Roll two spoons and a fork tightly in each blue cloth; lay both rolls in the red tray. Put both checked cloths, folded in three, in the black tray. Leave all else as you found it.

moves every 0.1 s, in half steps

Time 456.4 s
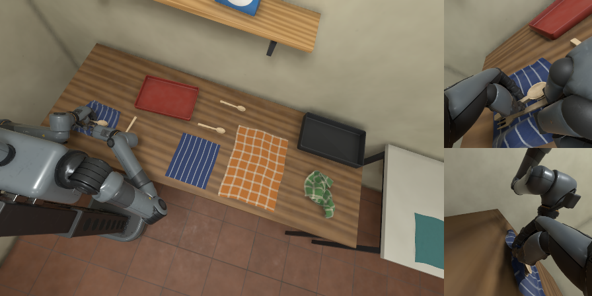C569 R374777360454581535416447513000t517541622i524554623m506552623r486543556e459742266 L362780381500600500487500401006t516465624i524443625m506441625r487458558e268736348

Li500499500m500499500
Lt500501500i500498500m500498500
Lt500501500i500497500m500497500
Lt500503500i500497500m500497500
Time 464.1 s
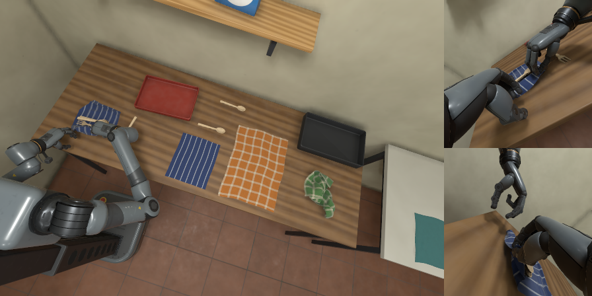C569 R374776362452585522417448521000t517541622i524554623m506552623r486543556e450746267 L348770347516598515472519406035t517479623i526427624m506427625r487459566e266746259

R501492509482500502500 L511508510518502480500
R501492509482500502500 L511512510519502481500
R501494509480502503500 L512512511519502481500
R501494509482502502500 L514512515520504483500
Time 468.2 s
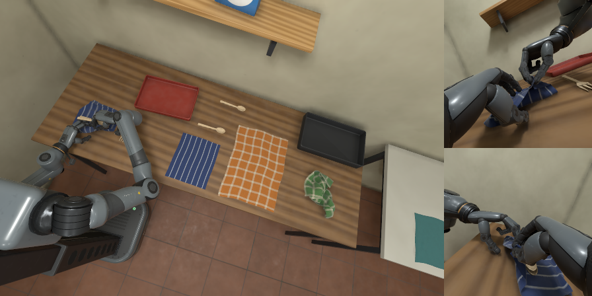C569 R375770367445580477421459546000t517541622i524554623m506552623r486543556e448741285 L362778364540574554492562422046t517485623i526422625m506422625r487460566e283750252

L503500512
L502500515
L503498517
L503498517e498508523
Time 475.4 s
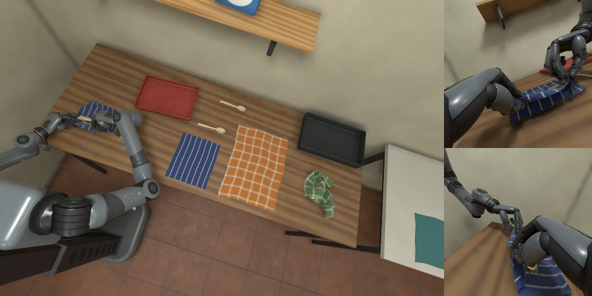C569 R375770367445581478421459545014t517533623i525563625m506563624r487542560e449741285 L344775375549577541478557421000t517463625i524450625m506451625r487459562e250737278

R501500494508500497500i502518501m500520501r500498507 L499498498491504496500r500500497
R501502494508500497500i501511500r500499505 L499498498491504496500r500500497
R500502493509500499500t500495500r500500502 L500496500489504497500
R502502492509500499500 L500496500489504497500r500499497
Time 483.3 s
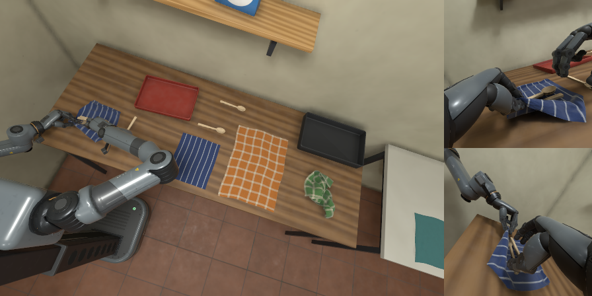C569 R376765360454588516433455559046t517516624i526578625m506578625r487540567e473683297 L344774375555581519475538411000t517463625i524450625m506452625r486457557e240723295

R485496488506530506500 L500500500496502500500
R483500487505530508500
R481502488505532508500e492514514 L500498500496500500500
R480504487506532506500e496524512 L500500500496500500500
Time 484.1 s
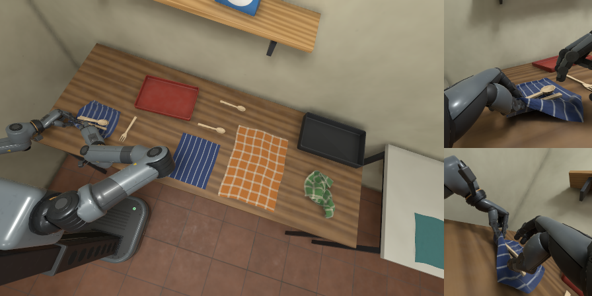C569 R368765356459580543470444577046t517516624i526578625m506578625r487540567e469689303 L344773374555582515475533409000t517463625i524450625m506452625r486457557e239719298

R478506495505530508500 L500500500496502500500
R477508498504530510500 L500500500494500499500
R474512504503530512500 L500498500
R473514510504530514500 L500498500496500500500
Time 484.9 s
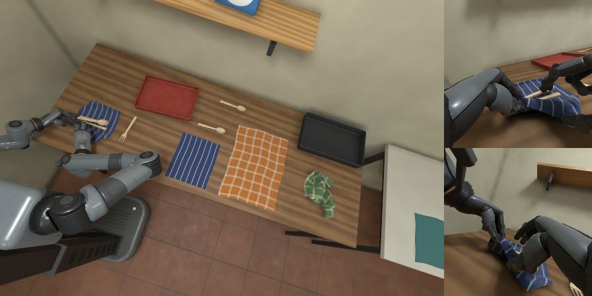C569 R357770360468571563516438577046t517516624i526578625m506578625r487540567e454717307 L344774375556583509474528408000t517463625i524450625m506452625r486457557e238715303

R476518515503524512500 L499500498496500500500
R479524515503516508500 L500498500496500500500
R486526518500508504500e468522506 L500500500496500500500
R491526524 L501500502496500500500
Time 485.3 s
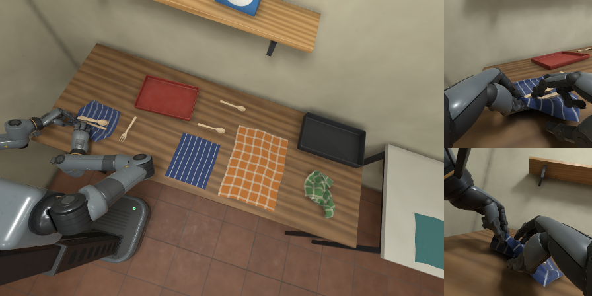C569 R353775364471568567527439574046t517516624i526578625m506578625r487540567e446726307 L343773374555583506474524407000t517463625i524450625m506452625r486457557e238713305

R500518531500500500500
R508508535 L500498500497500499500
R509500534 L500498500496502498500
R510498531 L500500500496502500500
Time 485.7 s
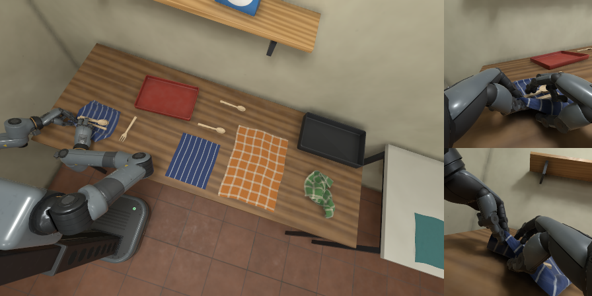C569 R354777371471568567527439574046t517516624i526578625m506578625r487540567e445726308 L343773375556583503473522406000t517463625i524450625m506452625r486457557e238711306

R508500524
R507500515 L500500500497500499500
R503498508
hold
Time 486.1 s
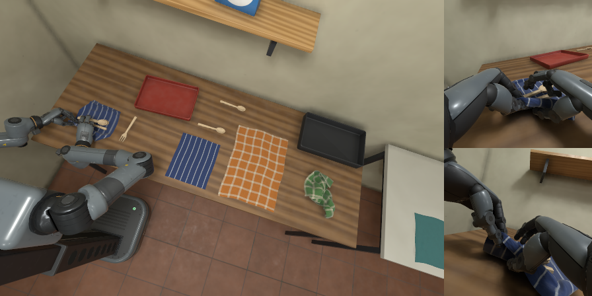C569 R356777374471568567527439574046t517516624i526578625m506578625r487540567e445725309 L343773375556583502473520406000t517463625i524450625m506452625r486457557e238710307

R500500500
hold
hold
hold
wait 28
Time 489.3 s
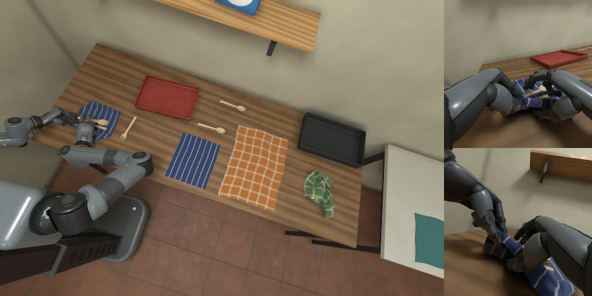C569 R355777374471568567527439574046t517516624i526578625m506578625r487540567e445725309 L343773375556583502473521406000t517463625i524450625m506452625r486457557e238710307

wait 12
R502496499501502497500
R503494501501506494500
R503492501503510493500
R504490500504512491500e484502508
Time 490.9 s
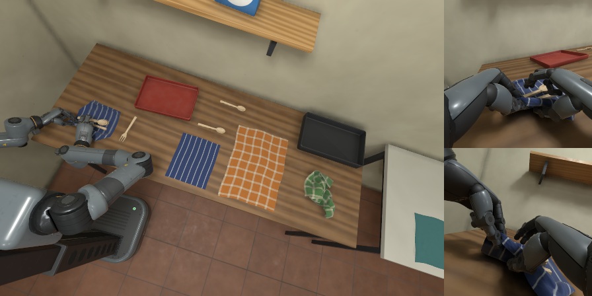C569 R356776374476568569528437572046t517516624i526578625m506578625r487540567e444726309 L343773375556583502473521406000t517463625i524450625m506452625r486457557e238710307

R506490499504512488500
R508490497505512490500
R512492497504512491500
R514492496504510491500
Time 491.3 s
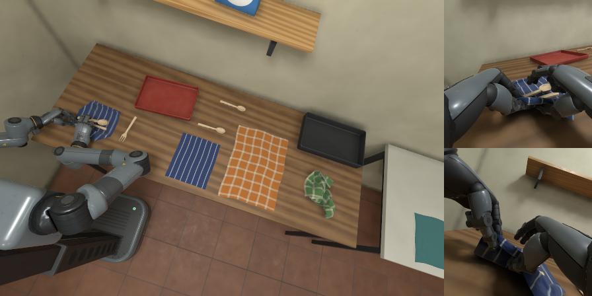C569 R358774374488568573529432568046t517516624i526578625m506578625r487540567e441726310 L343773375556583502473521406000t517463625i524450625m506452625r486457557e238710307

R517494497505508492500
R517496497505506492500e505510490
R517498497503506493500e508514483
R518498496503506493500e507514484
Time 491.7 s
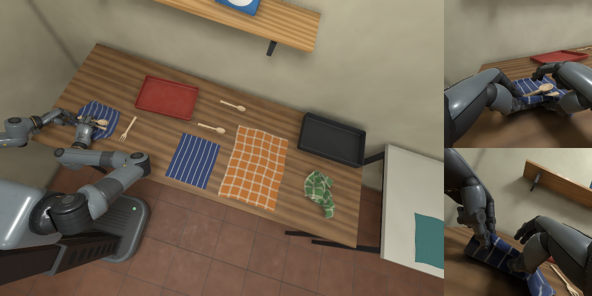C569 R362773373495566575528429565046t517516624i526578625m506578625r487540567e442728308 L343773375556583502473521406000t517463625i524450625m506452625r486457557e238710307

R518496496503506493500e507506489
R517498494503504493500e507500493
R518498496504502495500e511496495
R518500496e514494496
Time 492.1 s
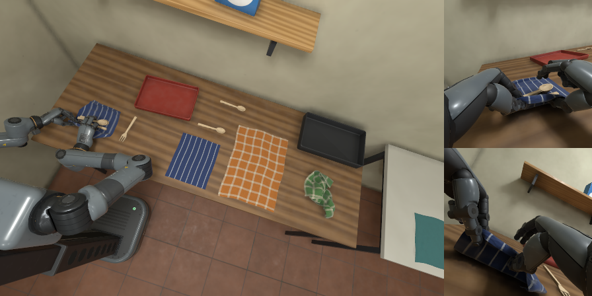C569 R366772372500565576527427562046t517516624i526578625m506578625r487540567e444728306 L343773375556583502473521406000t517463625i524450625m506452625r486457557e238710307

R518498496502500499500
R518498496501498497500
R517500497502498496500
R514500496
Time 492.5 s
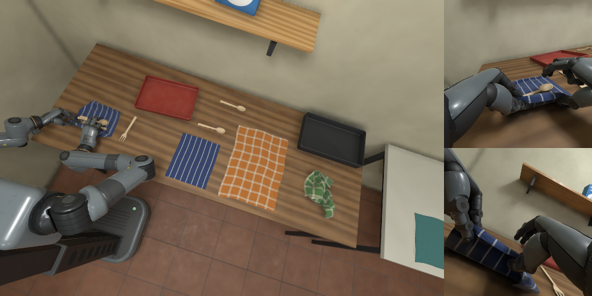C569 R370772371501563577525425561046t517516624i526578625m506578625r487540567e447727306 L343773375556583502473521406000t517463625i524450625m506452625r486457557e238710307

R510500496
R506500499
hold
R502500499
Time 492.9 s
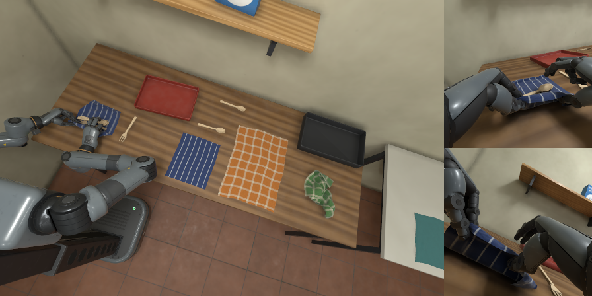C569 R372772371501563578525425561046t517516624i526578625m506578625r487540567e448726305 L343773375556583502473521406000t517463625i524450625m506452625r486457557e238710307

hold
hold
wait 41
R504500500
R511498498
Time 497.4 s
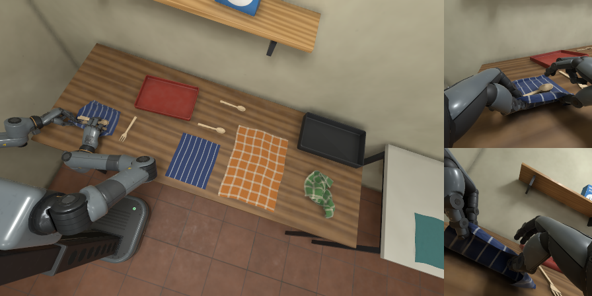C569 R372772371501563578525425561046t517516624i526578625m506578625r487540567e449726305 L343773375556583502473521406000t517463625i524450625m506452625r486457557e238710307

R516498495
R520500495500498500500
R520500495
R521500496502498499500
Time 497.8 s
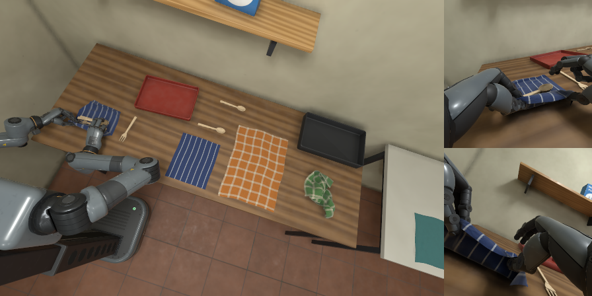C569 R376772370500563578524425561046t517516624i526578625m506578625r487540567e452724303 L343773375556583502473521406000t517463625i524450625m506452625r486457557e238710307

R521500496502498499500
R521498496500498500500e520484497
R518498496
R517500497500498500500
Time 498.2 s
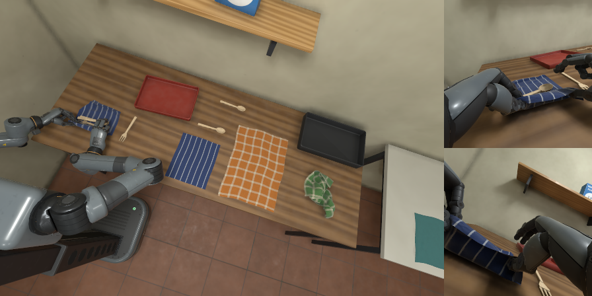C569 R381772369499563578523424561046t517516624i526578625m506578625r487540567e456722302 L343773375556583502473521406000t517463625i524450625m506452625r486457557e238710307

R511500495
R508500497
hold
hold
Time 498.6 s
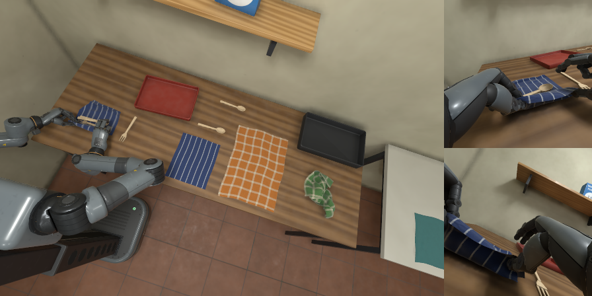C569 R382772368499563578523424561046t517516624i526578625m506578625r487540567e457721301 L343773375556583502473521406000t517463625i524450625m506452625r486457557e238710307

hold
hold
hold
hold
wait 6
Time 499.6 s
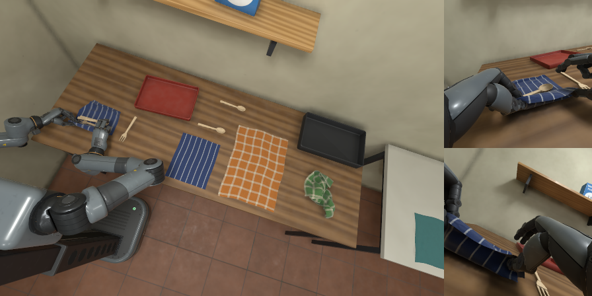C569 R382772368499563578523424561046t517516624i526578625m506578625r487540567e457721301 L343773375556583502473521406000t517463625i524450625m506452625r486457557e238710307

hold
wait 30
R501502497497498502500t500503500i500498500m500498500
R501504497495498503500t500507500i499494500m500495500
R501502497493498504500m500495500
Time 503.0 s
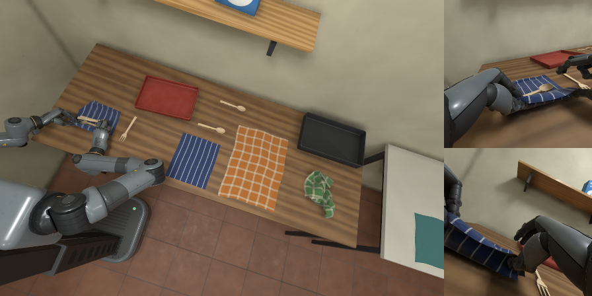C569 R382772368497565576523426563039t517520624i526575625m506575625r487540567e458720301 L343773375556583502473521406000t517463625i524450625m506452625r486457557e238710307

R499502498493498504500t500505500i499493500m500495500
R499502498492498503500t500504500i499493500m500495500
R500502496493498504500t500504500i499493500m500495500
R500502496493498504500t500504500i499493500m500495500
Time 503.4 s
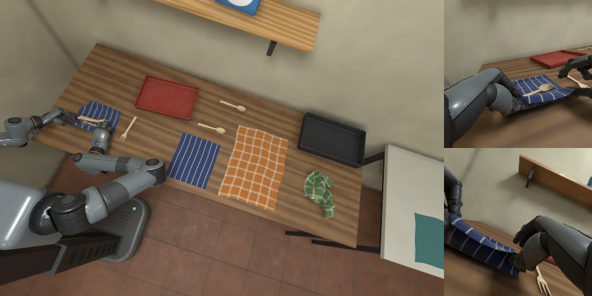C569 R382773367494569573525431568027t517525624i525566625m506569625r487540567e459719300 L343773375556583502473521406000t517463625i524450625m506452625r486457557e238710307

R501504497493498504500t500504500i499493500m500495500
R499502498493498504500t500504500i499493500m500495500
R499502498495498503500t500504500i499493499m500494500
R498502497493498504500t500505500i499493499m500494500
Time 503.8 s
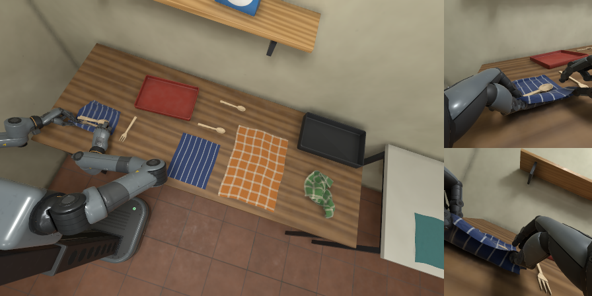C569 R382774367491571570525434571016t517529624i525559625m506564625r487540567e460718300 L343773375556583502473521406000t517463625i524450625m506452625r486457557e238710307

R500502496493500504500t500505500i499493500m500494500
R500502496493500504500t500505500m500494500
R501502497493498504500t500505500i499494500m500494500
R501500497493498504500t500505500i499494499m500494500
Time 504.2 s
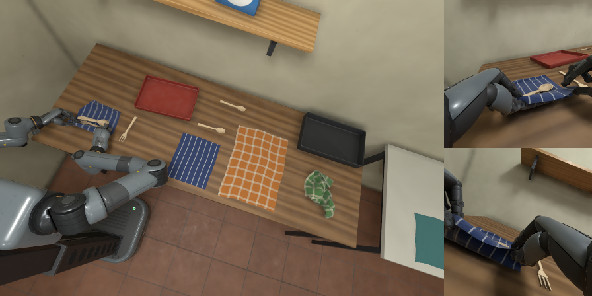C569 R381774366488575565527439575002t517535624i524551625m506555625r487540567e461717299 L343773375556583502473521406000t517463625i524450625m506452625r486457557e238710307

R501500497495498503500t500505500m500494500
Rt500506500m500494500
R499500498498500501500t500507499m500494499
Rt500508499
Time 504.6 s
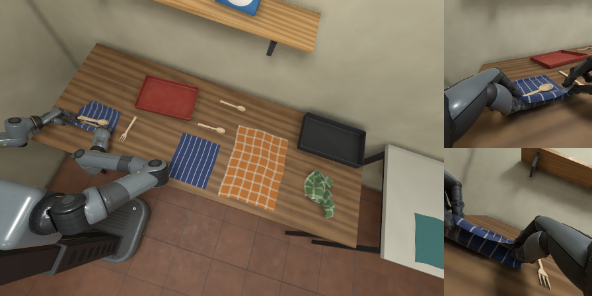C569 R381774365487576564528441576000t516537625i524551625m506549625r487540567e462717299 L343773375556583502473521406000t517463625i524450625m506452625r486457557e238710307

Rt501508498i500496499
Rt502514495i499492497m500494496r500500498
Rt502520493i499489496m500491495r500500497
Ri499489496m500490495
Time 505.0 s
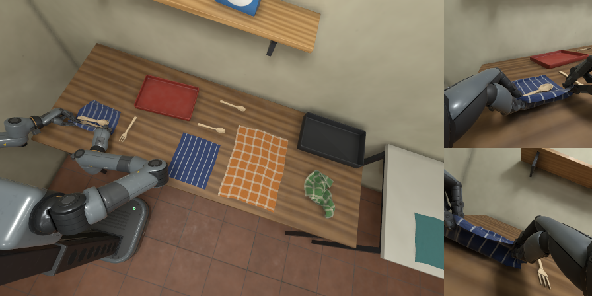C569 R381775365487576563528441576000t516537625i524550625m506549625r487541565e462717299 L343773375556583502473521406000t517463625i524450625m506452625r486457557e238710307

Rr500500497
Rt503520493m500491495r500500497
hold
Rr500500497
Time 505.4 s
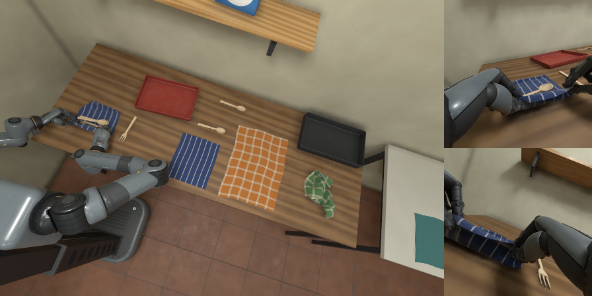C569 R381775365487576563528441576000t516538625i524550625m506549625r487541561e462717299 L343773375556583502473521406000t517463625i524450625m506452625r486457557e238710307

hold
Rr500501497
hold
Rr500501498
Rr500501498
hold
Rr500501499
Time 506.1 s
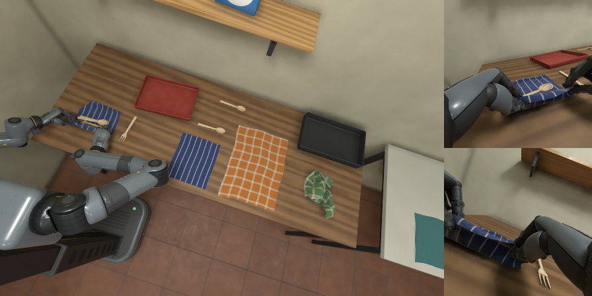C569 R381775365487576564528441576000t516538625i524550625m506548625r486543556e462717299 L343773375556583502473521406000t517463625i524450625m506452625r486457557e238710307

hold
hold
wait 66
R501500502499494503500 L500500500499500503500
R501500502498486504500 L501500502496500505500
